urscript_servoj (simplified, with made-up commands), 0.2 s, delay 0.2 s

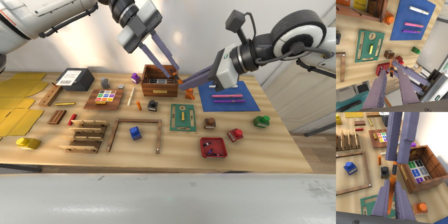R joints 87 57 -78 125 -88 54 4, 441 -58 181, 30 64 -71, 91 -42 0, 12. L joints 96 27 -83 76 -46 81 67, 463 -11 225, -30 -64 -71, 39 -76 53, 26. Torso joints 297. Base. Head 0 56. Camera 141 0 454, 56 0 -83, 0 -100 0
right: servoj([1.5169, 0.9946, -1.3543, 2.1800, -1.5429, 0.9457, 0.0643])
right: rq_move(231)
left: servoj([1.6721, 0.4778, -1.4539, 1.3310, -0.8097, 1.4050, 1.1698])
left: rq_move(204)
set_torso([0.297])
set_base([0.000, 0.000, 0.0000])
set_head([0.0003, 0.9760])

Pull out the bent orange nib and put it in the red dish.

right: rq_move(255)
left: servoj([1.6682, 0.4787, -1.4560, 1.3451, -0.8143, 1.3923, 1.1774])
set_base([0.000, 0.000, -0.0001])
set_head([-0.0016, 0.9757])
